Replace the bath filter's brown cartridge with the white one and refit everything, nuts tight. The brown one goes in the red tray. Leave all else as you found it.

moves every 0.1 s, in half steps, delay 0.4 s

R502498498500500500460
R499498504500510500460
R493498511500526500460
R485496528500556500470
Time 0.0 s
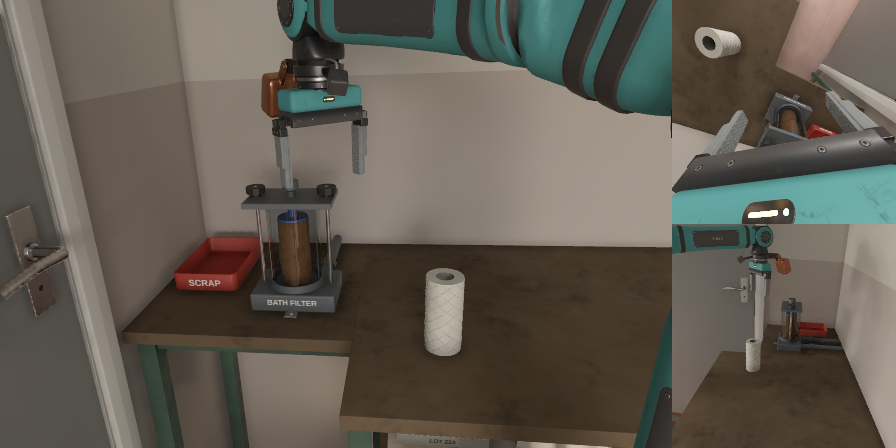C520 R496547423500600500414500449110

R478496545500590500500
R472496560500618500500
R467496571500634500500
R463496575500642500500
R463494575500646500500
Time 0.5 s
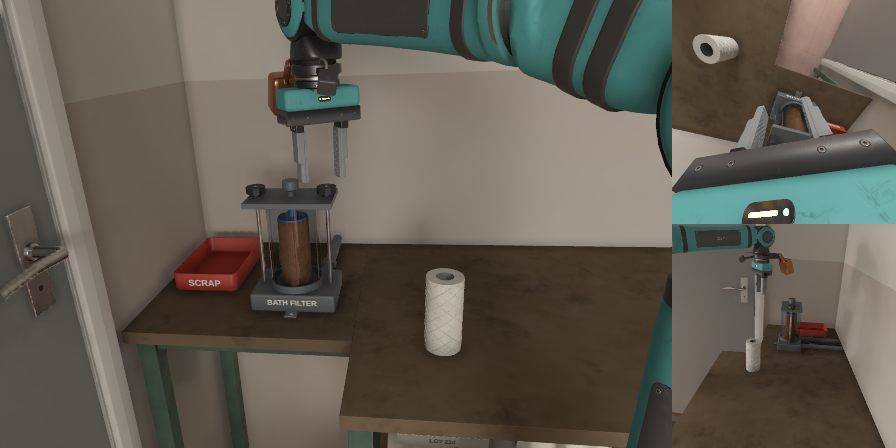C520 R495547425500600500407500464048

R463494575500648500500
R463494575500648500500
R463496575500648500500
R463494575500648500500
R463494575500646500500
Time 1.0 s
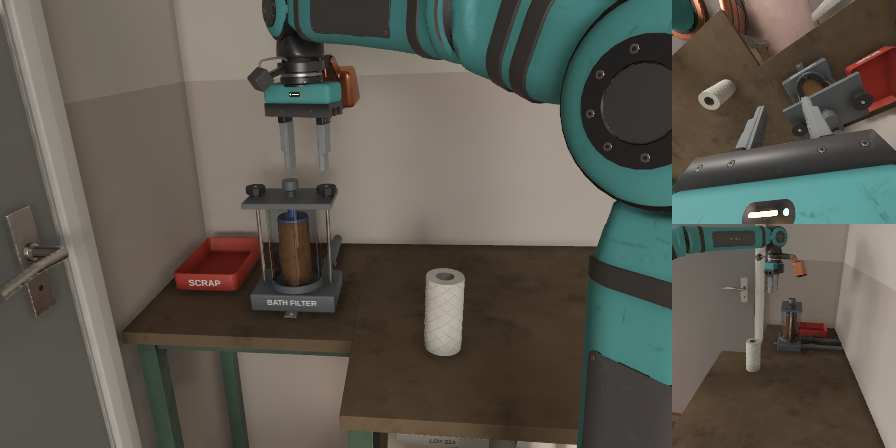C520 R488546439500600500414500551048

R463494575500644500500
R468496565500624500500
R476496549500596500500
R486498530500562500500
R494498515500536500500
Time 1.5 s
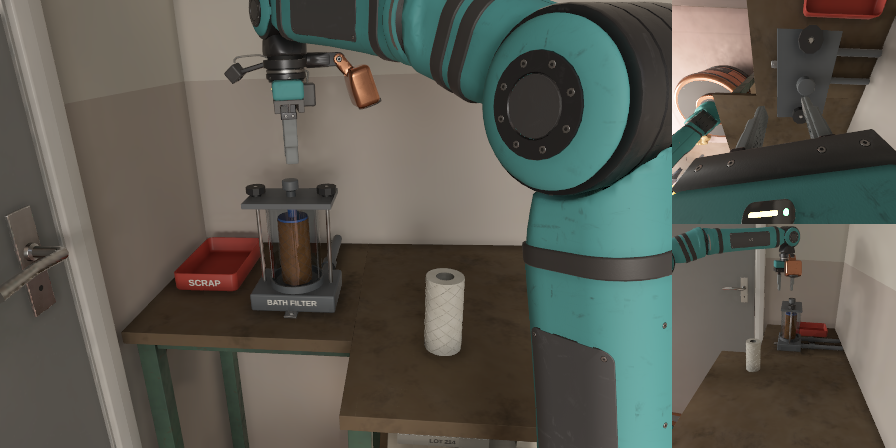C520 R481546452500600500487500599048

R497498506
hold
hold
hold
hold
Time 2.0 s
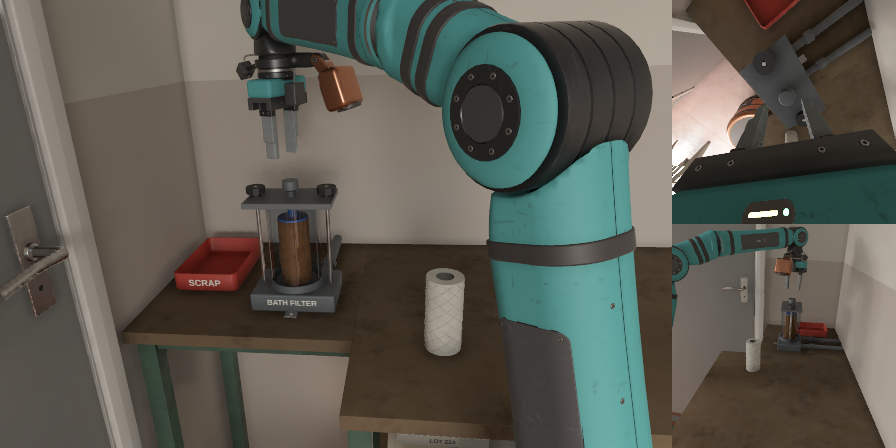C520 R477545462500600500549500587048

hold
R502496498
R501496496
R501494496
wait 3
R500498498
R492498499
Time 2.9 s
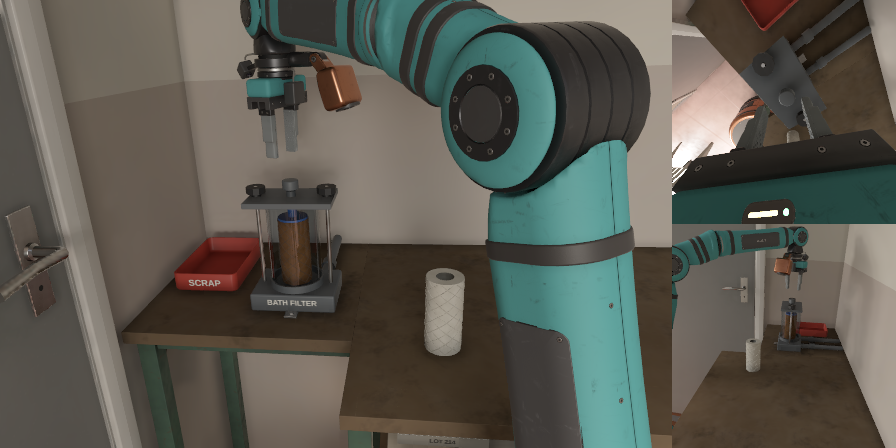C520 R477545462500600500550500587048

R482500500
R460506503
R442518505
R432538507
R436560506
R454574502
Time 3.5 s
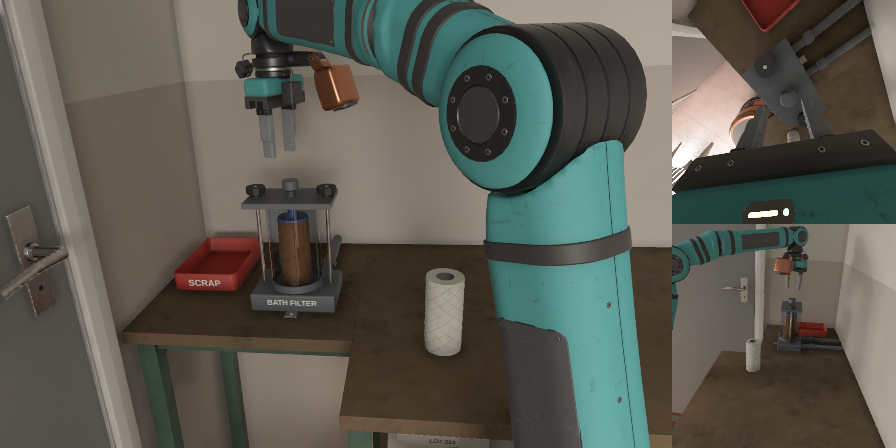C520 R475545462500600500550500587048

R474578499
R490566499
R498548498
R500526498
R502514498
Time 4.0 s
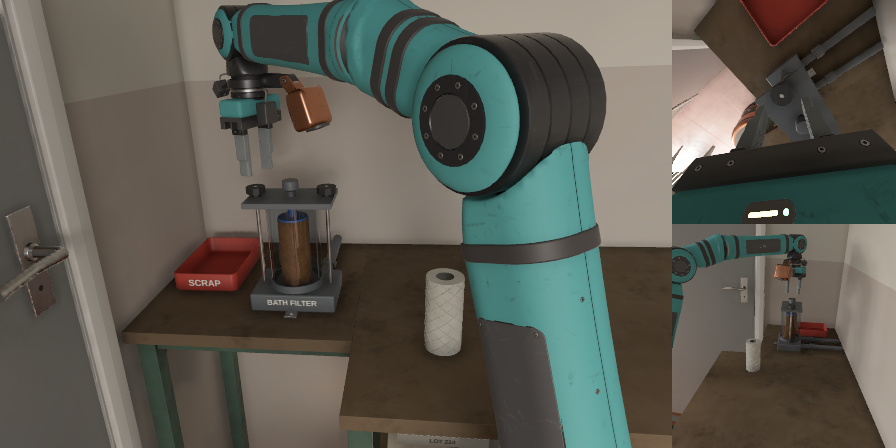C520 R464555464500600500550500587048

hold
hold
hold
R500496498498500500460
R500496498498500500460
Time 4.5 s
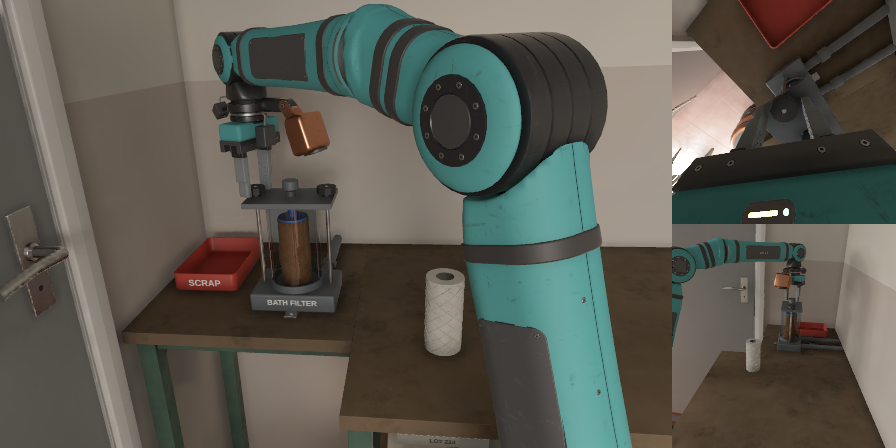C520 R463563464500600500550500587048

R500496498500500500460
R500498498500500500490
R500498498500500500490
R500498498500500500490
hold
hold
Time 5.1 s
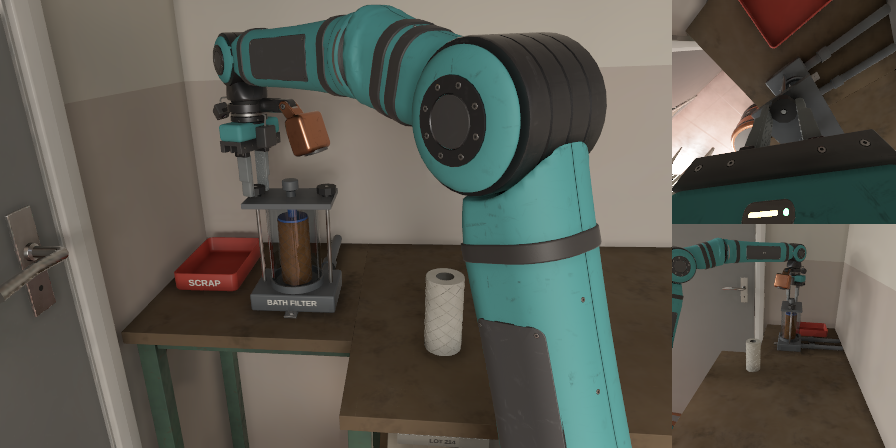C520 R463563464500600500550500587032

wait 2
R500498498500456500500
R500498498500410502500
R500498498500370502500
R499496496500354502500
R499496496500350502500
R499496496500348502500
R499496496500348502500
R499498494500348502500
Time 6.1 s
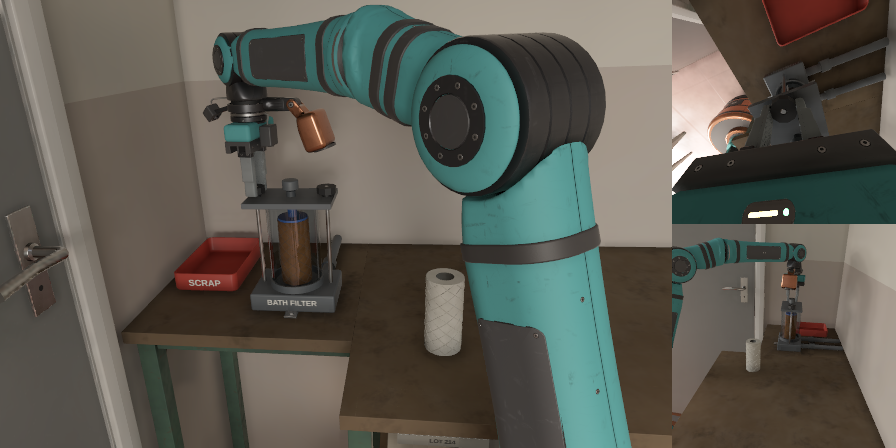C520 R463563464500600500527500596032

R499498494500348502500
R499498494500348502500
R499498494500346502500
R499498494498346502500
R499498494498346500500
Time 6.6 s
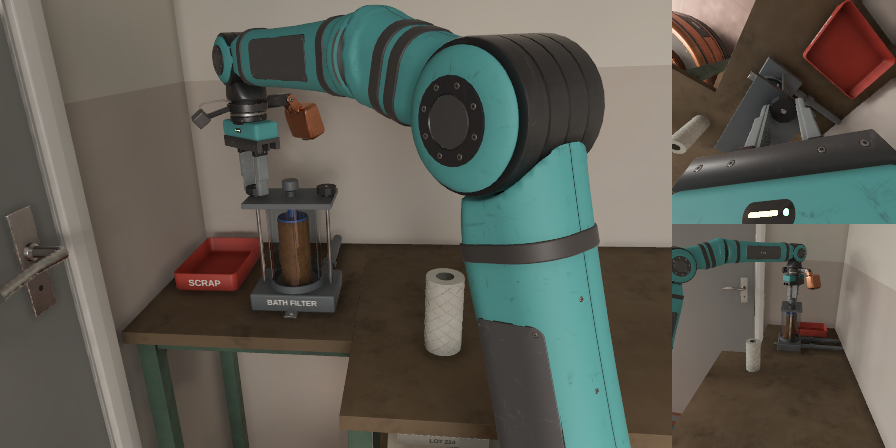C520 R463563464500600500426500567032

R501498494498348500500
R501498494498348500500
R501496494498348500500
R501496494498348500500
R501496494500348500500
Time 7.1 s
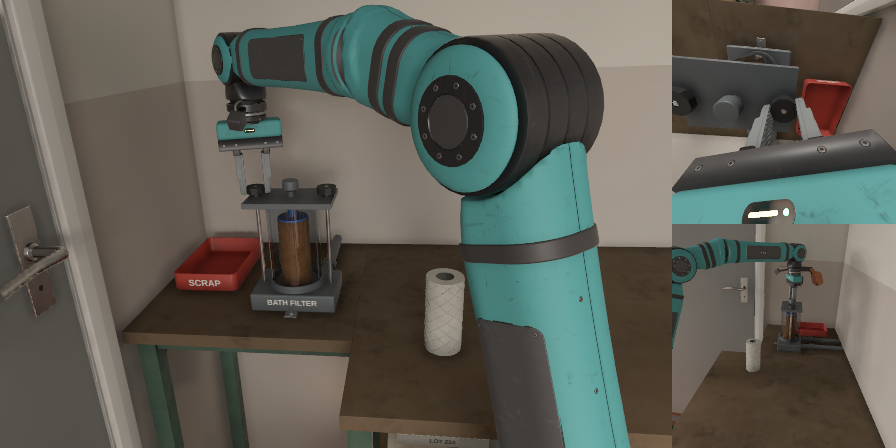C520 R463563464500600500404500472032

R503496496500348500500
R503496496500348500500
R503496496500348500500
R503498496500348500500
R502498498500346500500
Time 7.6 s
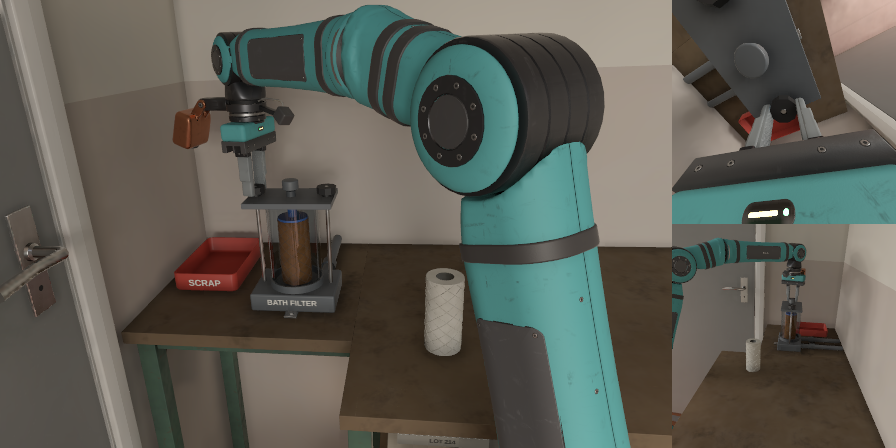C520 R462563464500600500464500407032

R502498498500346500500
R502498498500348500500
R502498498500348500500
R502498498500350500500
R502498498500380500500
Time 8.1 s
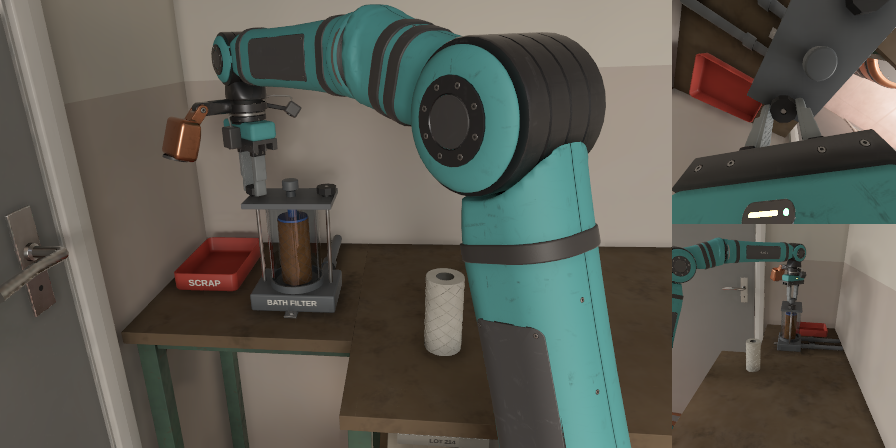C520 R462563464500600500568500427032

R500498500500426500500
R500498500500466500500
hold
hold
hold
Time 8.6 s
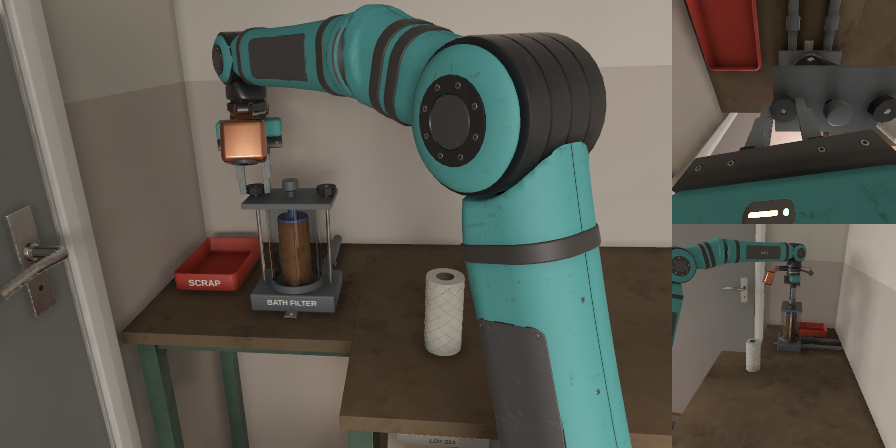C520 R463563464500600500598500518032

R502498498
hold
hold
hold
hold
R500498498500500500511
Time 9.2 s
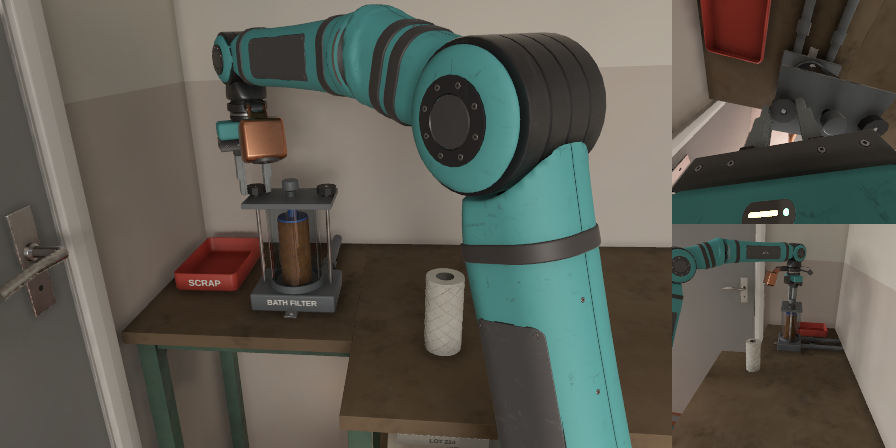C520 R463563464500600500594500533032

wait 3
R502496498500524500500
R500496500500566500500
R500496500500606500500
R500498500500632500500
R502498498500642500500
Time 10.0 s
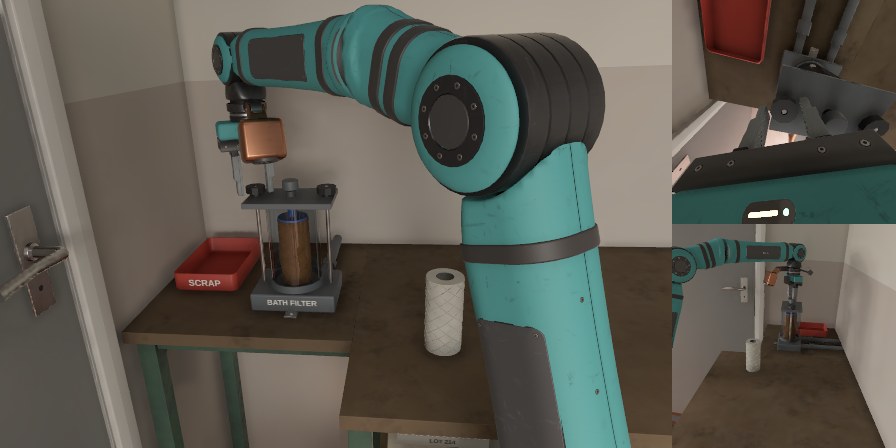C520 R463563464500600500594500533043

R502498498500644500500
R502498498500644500500
R502498498500644500500
R502498498500646500500
R502498498500646500500
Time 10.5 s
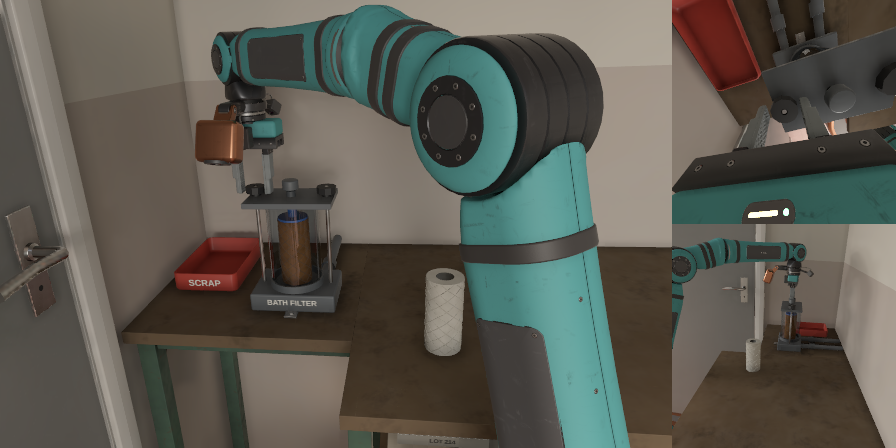C520 R462563464500600500596500471043

R502498498502646500500
R500498498502646500500
R500496498502646500500
R500496498500646500500
R502498498500646500500
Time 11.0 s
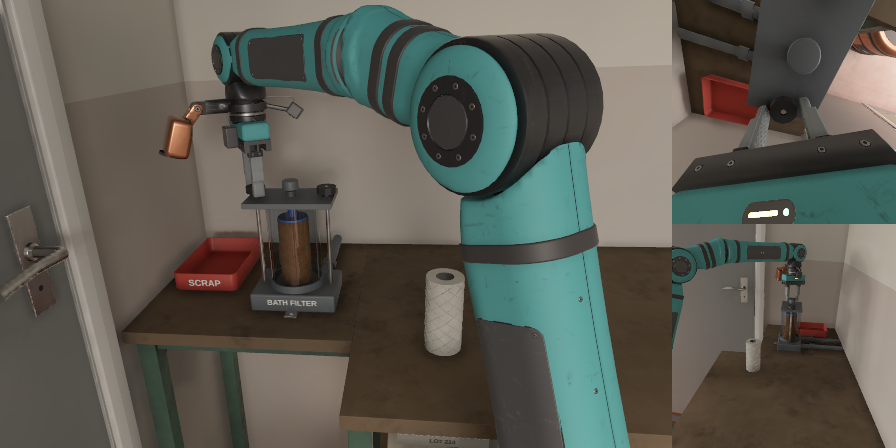C520 R463563464500600499529499404043

R502498498500646500500
R502498498500646500500
R502496498500644500500
R502498500500644500500
R502498500500644498500
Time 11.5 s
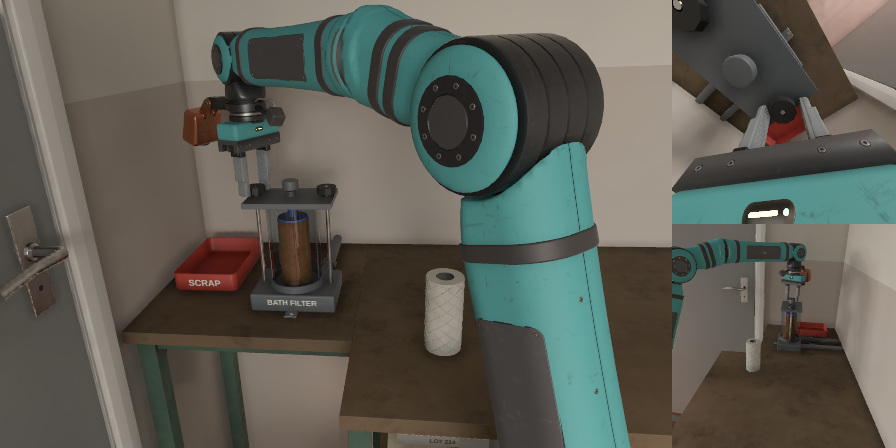C520 R462563464500600499436499423043

R500498500500646498500
R500498498500646498500
R500498498500646498500
R502498498500646498500
R502498498500622500500
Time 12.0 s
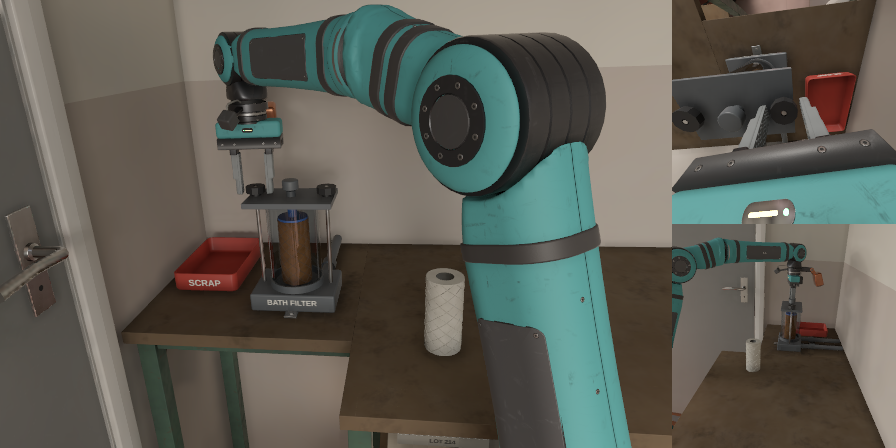C520 R463563464499600499400499510043

R502498498500580500500
R502496498500540500500
hold
R500498498500504500460
R500498498500500500460
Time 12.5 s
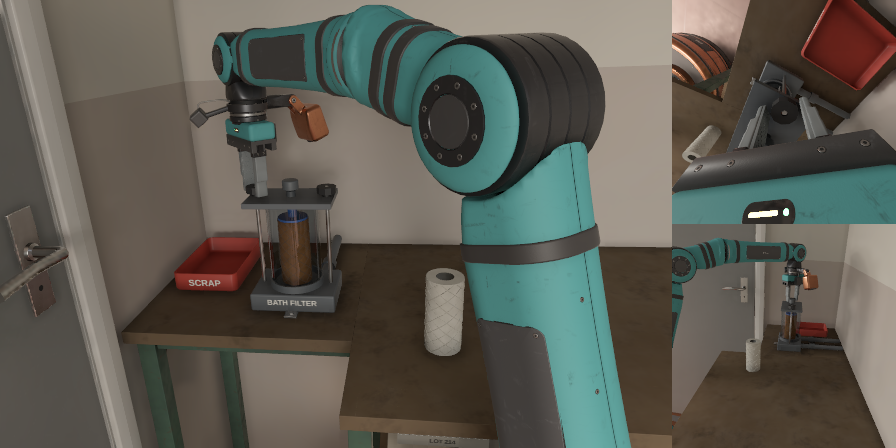C520 R463563464500600500444500583043

R500498498500500500460
hold
R502498498500476500500
R502498498500434500500
R502498498500394500500
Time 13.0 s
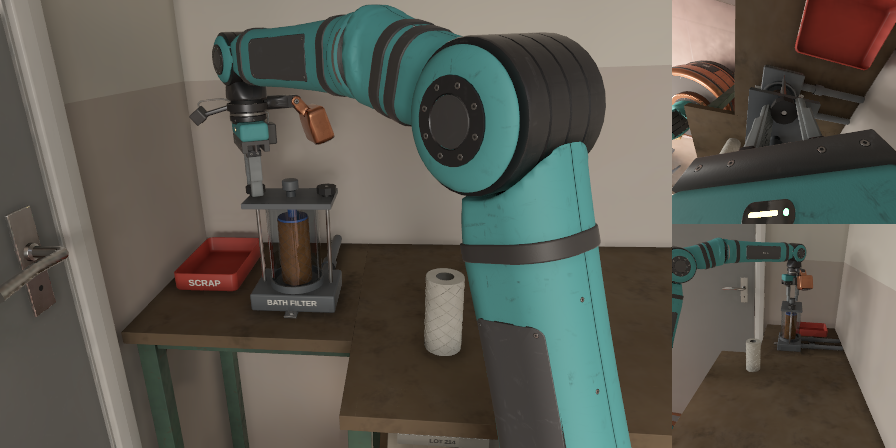C520 R463563464500600500468500595033

R502498498500368500500
R502498498500358500500
R502498498500356500500
R500498498500354500500
R500498498500354500500
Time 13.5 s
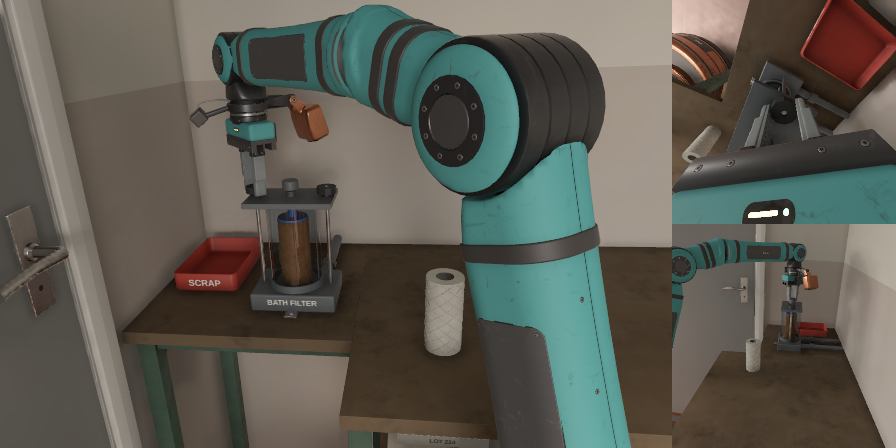C520 R463563464500600500437500578032

R500498498500354500500
R500498498500354502500
R500498498500354502500
R500498498500354502500
R500498498500354502500
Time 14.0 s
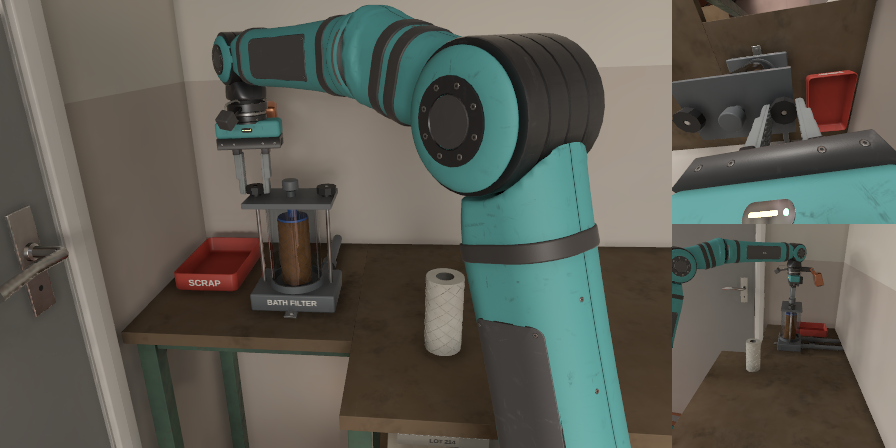C520 R463563464500600500400500492032

R500498498500356502500
R499498496500356502500
R499498496500354502500
R499498496500354502500
R499498496500354502500
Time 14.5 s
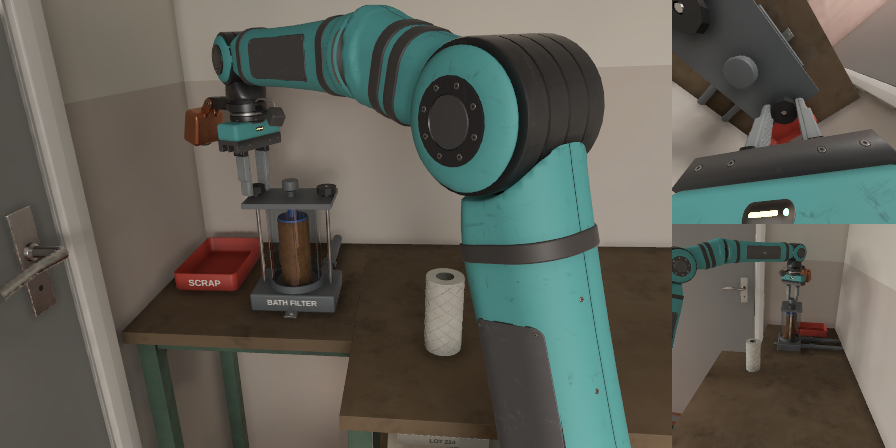C520 R463563464500600500451500413032

R499498496500354502500
R499498496498354502500
R499498496498354502500
R499498496498354500500
R499498496498354500500
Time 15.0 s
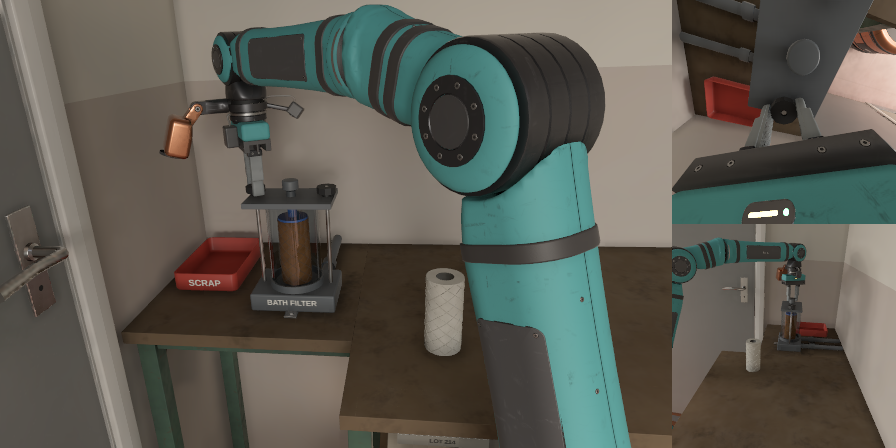C520 R463563464500600500536500407032

R499498496498354500500
R499498496498378500500
R499498496498420500500
hold
hold
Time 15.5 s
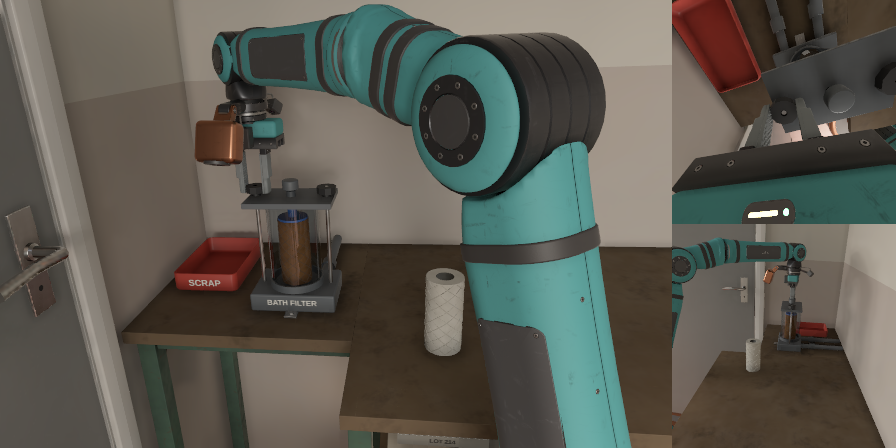C520 R463563464500600500599500488032

hold
hold
hold
R501498496498500500511
hold
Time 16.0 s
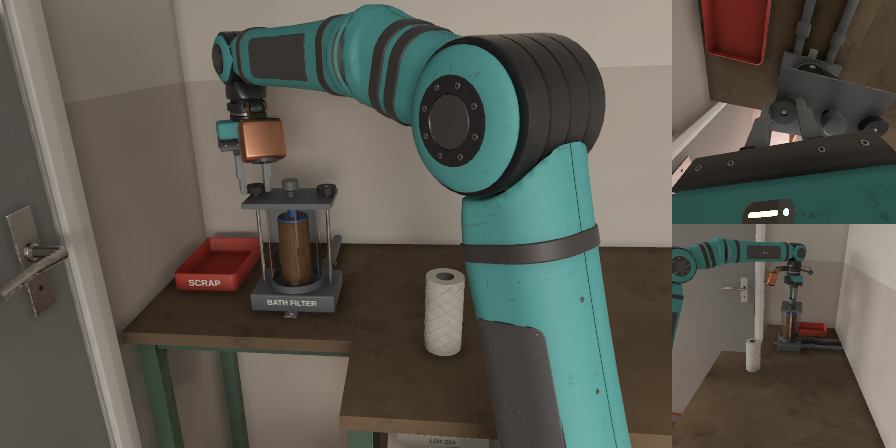C520 R463563464500600500595500532032

R501498496
hold
R500498498500524500500
R500496498500566500500
R500496498500606500500
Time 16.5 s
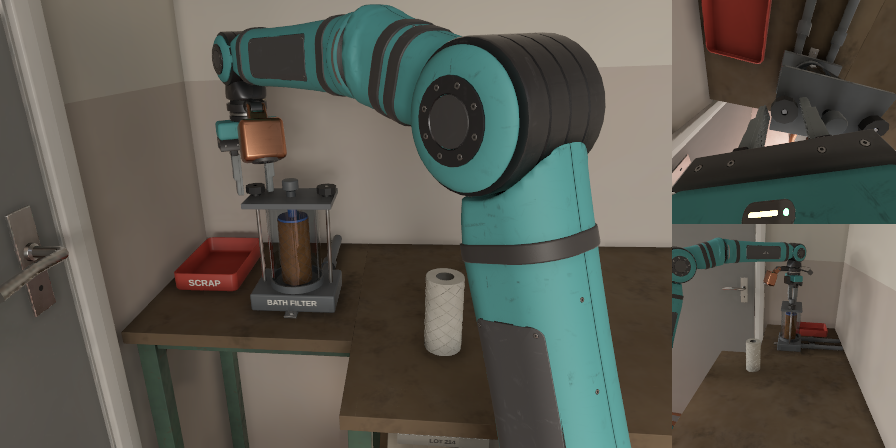C520 R463563464500600500594500533043

R502496498500630500500
R502498498500640500500
R502498498500644500500
R502498498500646500500
R502498498500646500500
R502498500500646500500
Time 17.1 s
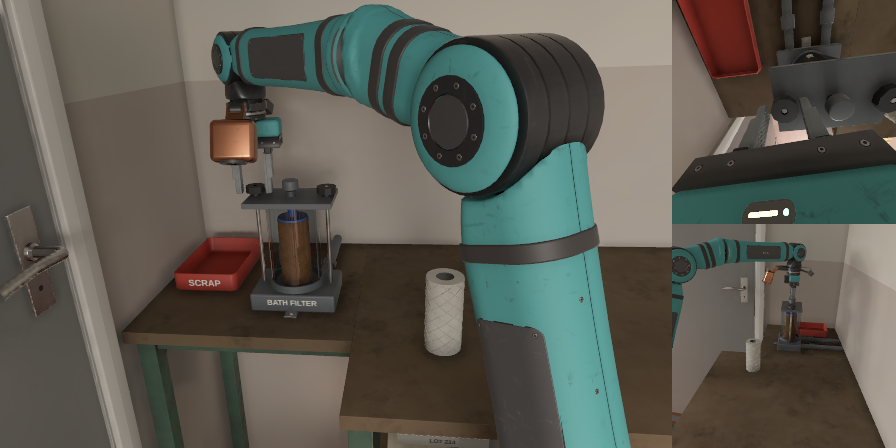C520 R462563464500600500600500499043

R502498500500646500500
R502498500500646500500
R502496498500646500500
R502496498500646500500
R500496498502646500500
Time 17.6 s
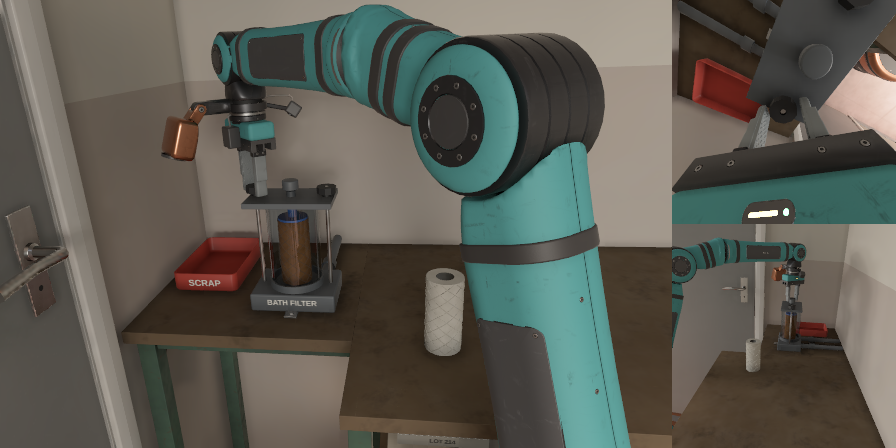C520 R463563464500600500556500417043

R500498498502646500500
R500498498502644500500
R502498498500644500500
R502498498500644500500
R502498498500646500500
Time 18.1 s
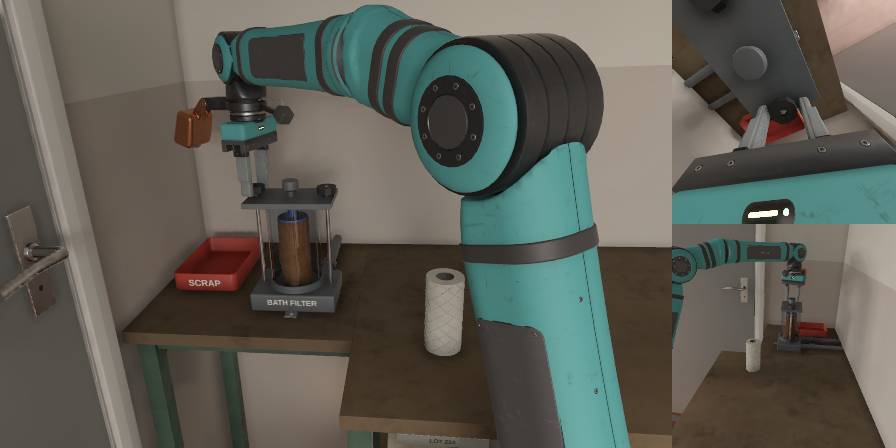C520 R463563464500600499452499412043

R502498498500646500500
R502496498500646498500
R500496498500646498500
R500498498500646498500
R500498498500646500500
